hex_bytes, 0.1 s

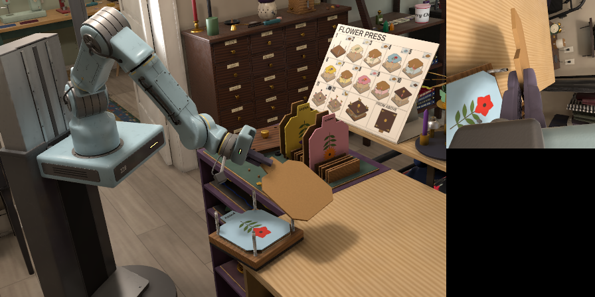R 48 600 1166, 86 41 -31, 28 -88 -39, 4. Base. Camera 788, -4 42 90, 100 10 0

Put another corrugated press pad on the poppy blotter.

78D7347437367E67A2FFF800800800
